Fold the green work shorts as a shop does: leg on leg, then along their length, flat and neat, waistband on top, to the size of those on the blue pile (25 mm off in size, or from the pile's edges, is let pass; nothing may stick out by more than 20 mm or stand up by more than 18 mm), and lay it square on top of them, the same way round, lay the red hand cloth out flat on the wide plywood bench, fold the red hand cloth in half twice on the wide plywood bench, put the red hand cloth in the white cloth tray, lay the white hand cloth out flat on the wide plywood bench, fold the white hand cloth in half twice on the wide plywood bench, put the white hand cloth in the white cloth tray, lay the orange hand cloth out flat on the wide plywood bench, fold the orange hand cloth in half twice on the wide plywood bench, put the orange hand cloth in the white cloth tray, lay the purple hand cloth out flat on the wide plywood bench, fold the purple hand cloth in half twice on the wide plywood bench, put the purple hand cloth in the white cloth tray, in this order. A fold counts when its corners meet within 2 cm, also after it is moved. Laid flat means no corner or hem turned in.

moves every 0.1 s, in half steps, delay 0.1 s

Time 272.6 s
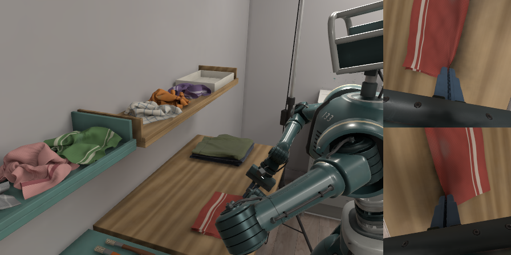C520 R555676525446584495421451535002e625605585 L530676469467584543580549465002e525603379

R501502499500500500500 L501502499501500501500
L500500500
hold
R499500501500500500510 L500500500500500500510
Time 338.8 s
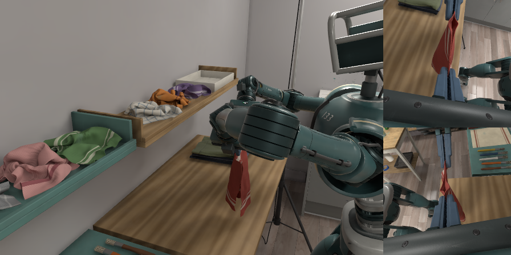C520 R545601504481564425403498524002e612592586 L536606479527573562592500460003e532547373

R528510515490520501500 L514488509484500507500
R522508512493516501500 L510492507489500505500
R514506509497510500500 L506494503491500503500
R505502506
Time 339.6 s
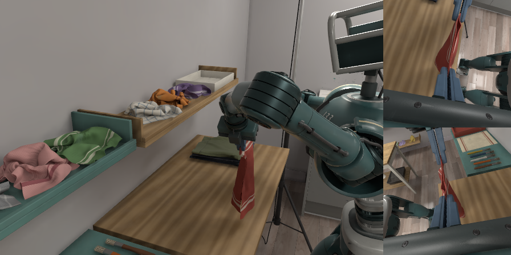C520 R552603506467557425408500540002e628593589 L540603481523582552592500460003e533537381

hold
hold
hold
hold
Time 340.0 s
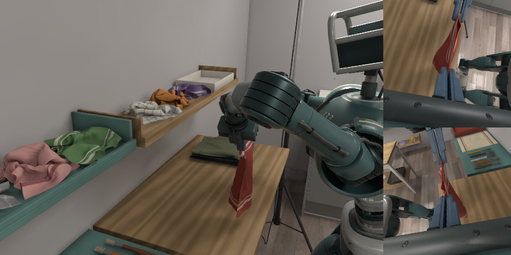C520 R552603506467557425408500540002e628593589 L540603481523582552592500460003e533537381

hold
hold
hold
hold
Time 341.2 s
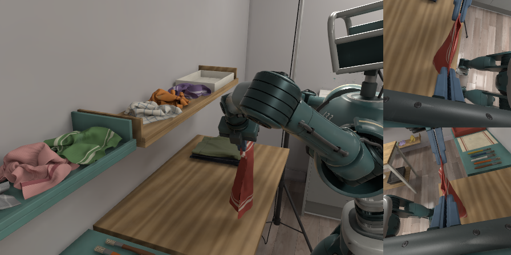C520 R553603506467557425408500540002e629593589 L541604481523582552592500460003e533537381

R533522486 L533518483
R529528490 L527522485503500500500
R517532495501500499500 L519526491
R503538500 L504534496
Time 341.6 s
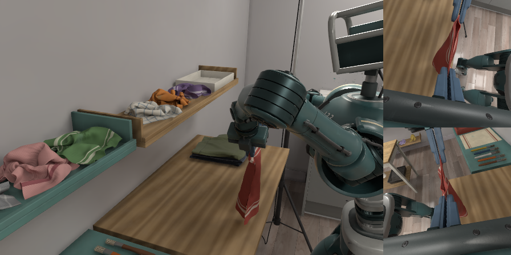C520 R559608503467557425408500540002e634592590 L547608478523582553592500460003e535536379

R494542505 L493538501500502500500e481522509
R486534508 L486532505e480524508
R478522512 L479520506500500500500
R470514517 L468512513
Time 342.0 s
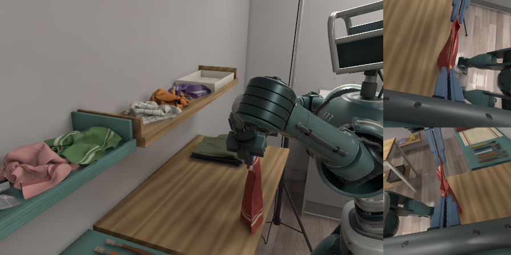C520 R557615503467557425408500540002e634595590 L546615479523582552591500459003e532539381

R460510521 L458508517499500501500
R451508524 L450506520
R447508525 L447504522497500500500
R447508525 L447504522
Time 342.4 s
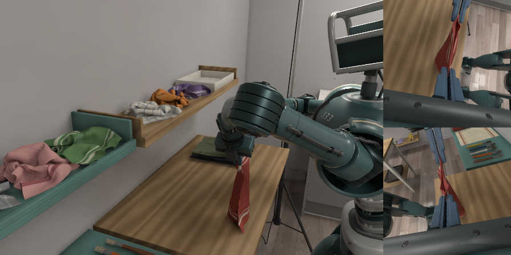C520 R548617508467557425408500540002e629597589 L537617483522583551591500460003e528543385

R448508524 L448508521499500501500
R453512522 L451510518500500503500
R457516521503500503500 L456514517498500504500
R458522520504500504500 L458518517500500506500
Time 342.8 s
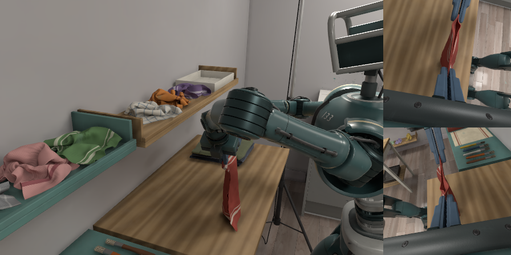C520 R537619512467557425408500540002e622600587 L526619487522584550591501459003e525546390

R458526520504500504500 L458522517500500506500e491508522
R460530518504500504500 L458528517500500506500
R463534519504500504500 L460532516500500506500
R463536519 L461534514501498507500
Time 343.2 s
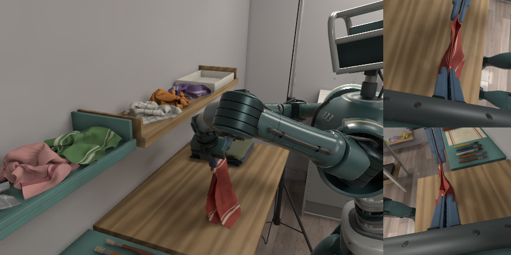C520 R529624516465557426408496540002e617603585 L517624491518585549591504459003e522549396

R464534517503500503500 L461534514501498507500
R464534517504500504500e480508491 L461534514500500506500
R464536517504500504500e479508489 L463534516500500506500
R466534516504500504500 L464534514501500507500
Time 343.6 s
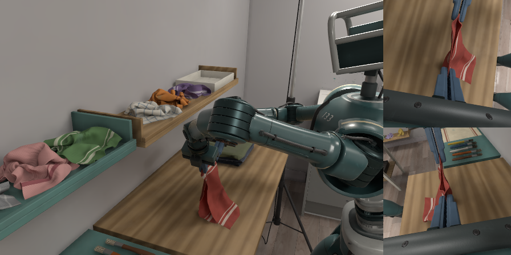C520 R521632520463558427409492540002e613606582 L509631495514586549591508460003e520554401

R466534516505500506500 L464534512501500507500
R466536516507502507500 L466534513501498507500
R467536514508502506500 L464534514503498509500
R468536516507502504500 L466534513501500510500
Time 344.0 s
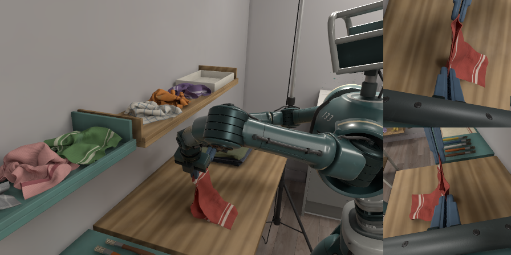C520 R513639523461559429409487540002e608609579 L502639498509586549591513460003e518559406

R468536516505500506500 L466536513501500510500
R470536515505500506500 L467536512501500507500
R471532513507502504500 L471534510501500507500
R481524509506502503500 L477524508
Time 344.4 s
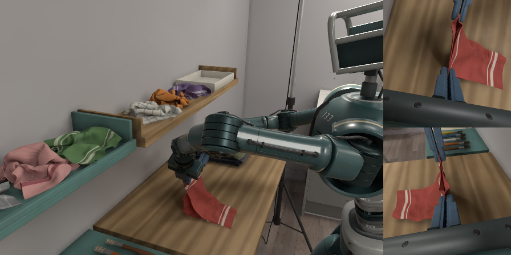C520 R506647526458560432410482539002e604611576 L495647501505586550590518460003e516565411

R490516507503500503500 L486516505501498504500
R494508503
R499502501
hold
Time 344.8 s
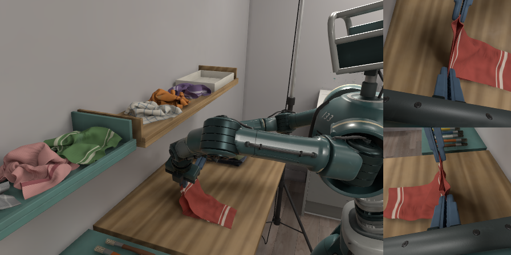C520 R504650527457560433410480539002e602613574 L493650502502586551590521461003e516568413

L499500499
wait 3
R501498501 L500498497
R504492499 L504492496
R510484496 L509484495500500497500
R520472492499500496500 L519472491500500494500
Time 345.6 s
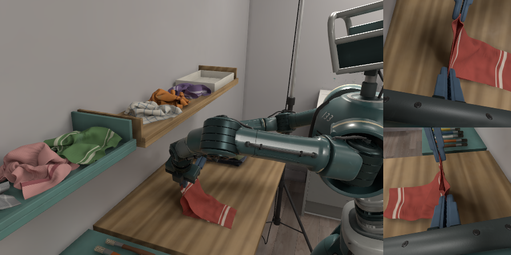C520 R504649527457560433410480539002e602613574 L493649502502586551590521461003e516567412

R527462488497500494500 L529462487500502494500e506466480
R533456486496500496500 L532456484499502493500
R534454484496500496500 L534456484500500492500
R536454483496500493500 L537456484500500492500
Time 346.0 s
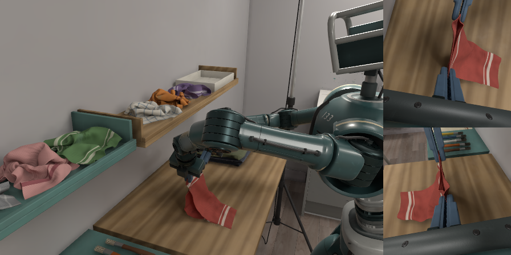C520 R510642524459560432410483540002e606610578 L498642499506586551590517460003e517561408

R537454481496500493500 L537456481500502492500
R537456481495500494500 L539458483500502492500
R537460481496498496500 L539462483500500492500
R539462483496498496500 L539464483500500492500
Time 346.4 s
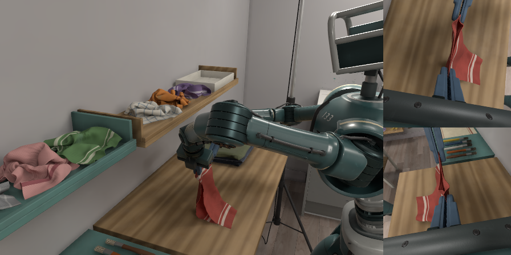C520 R518632520461560430409489540002e610606581 L507632496512585551591512460003e519555402

R540462482496500493500 L540464482500500492500
R542464480496500493500 L540464482499500490500
R543464482497500491500 L542464480499502490500
R545462480496500490500 L545462480500500489500e514480474
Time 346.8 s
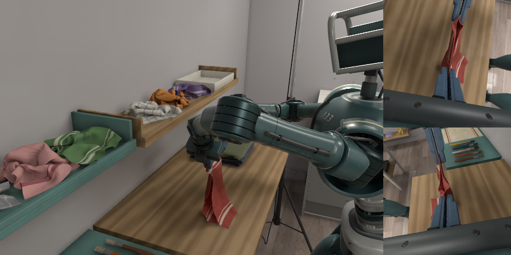C520 R527624516464559428409494540002e615602584 L515624492517584551592506460003e521551396

R545460480498500489500 L545462480500500489500
R545462480499498490500 L546464479499500490500
R546464479497498491500 L546464479499500490500
R549468479496500490500 L546466479500500489500
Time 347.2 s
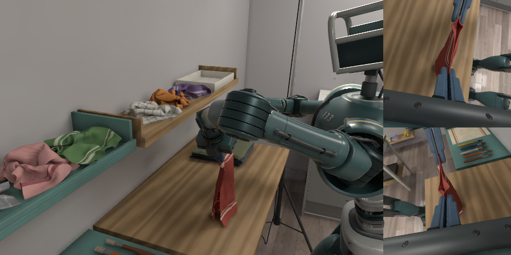C520 R537615512469561427409501540002e619598586 L525616487523583551592499460003e525547389

R549470479496500490500e521476511 L547470478500500489500
R549476479499500490500e520478509 L550476478499500487500
R549482479499500490500 L550480478498502489500
R552490479498498489500 L550488478498502489500
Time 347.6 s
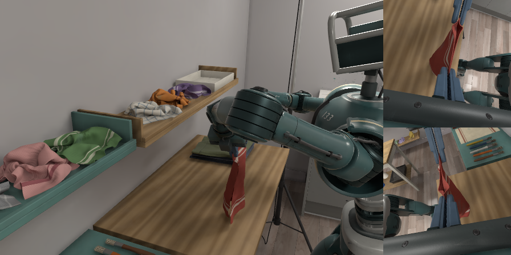C520 R547609507473561426409509541002e623593588 L536609483530581551591491461003e528545383

R552496479496498487500 L550494478499500487500
R552498479496498484500 L550496478496500484500e510498482
R552500476498498483500 L552498476493500484500
R555500476496498481500 L553500475493500484500
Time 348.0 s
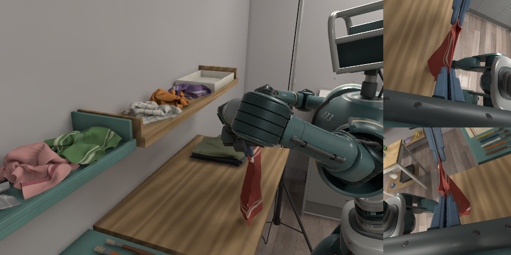C520 R559607502479562424410518540002e627592589 L547607478538578550590481460003e530545378

R555502476496498481500 L553500475495500483500
R555502476496498481500 L555502474494500481500
R557504476496498481500 L556504475492500483500
R557504476496498481500 L555504476493500484500
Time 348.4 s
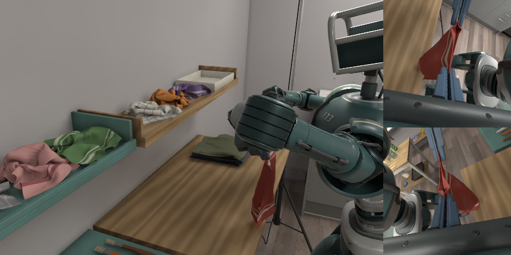C520 R571608496488562422413531538002e630592590 L560608472548575546587468462003e531546375

R552506479496500484500e516490502 L550504478495500486500e503502492
R537504484498500489500 L537504481496500487500
R526504490500498492500 L524504488497500491500
R511502495
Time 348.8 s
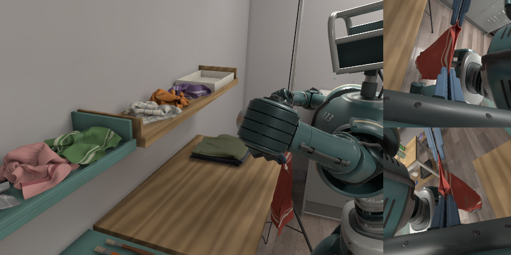C520 R582609492495561421417542537002e633590590 L571609468555571543583458463003e531547373

R503500500
hold
L500500500
hold
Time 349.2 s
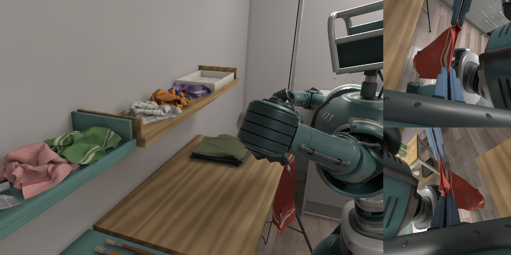C520 R583609491497561421418543537002e633590590 L572609467556571543582456464003e531547373

hold
hold
hold
hold
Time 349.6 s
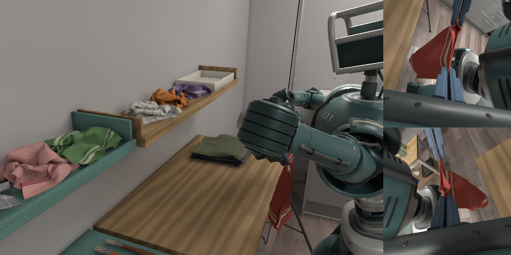C520 R583609491497561421418543537002e633590590 L572609467556571543582456464003e531547373

hold
hold
hold
hold
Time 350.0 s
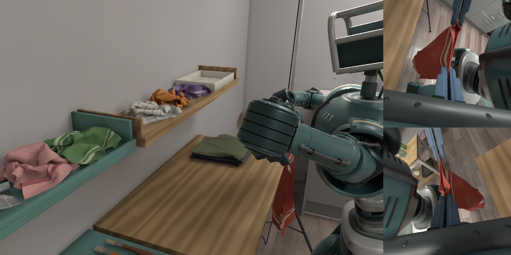C520 R583609491497561421418543537002e633590590 L572609467556571543582456464003e531547373

hold
hold
hold
hold
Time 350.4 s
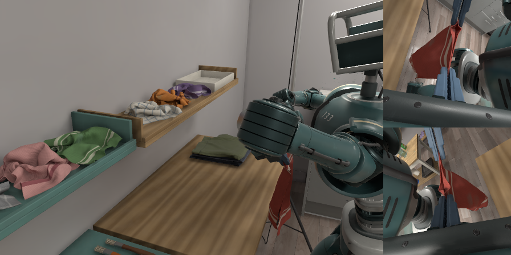C520 R583609491497561421418543537002e633590590 L572609467556571543582456464003e531547373

hold
hold
hold
hold
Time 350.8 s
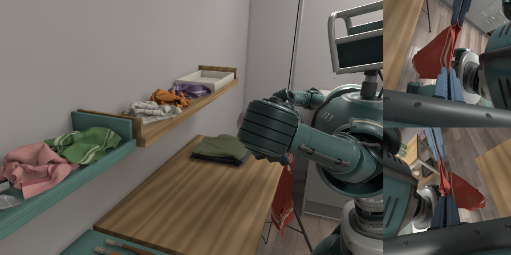C520 R583609491497561421418543537002e633590590 L572609467556571543582456464003e531547373

hold
hold
hold
hold
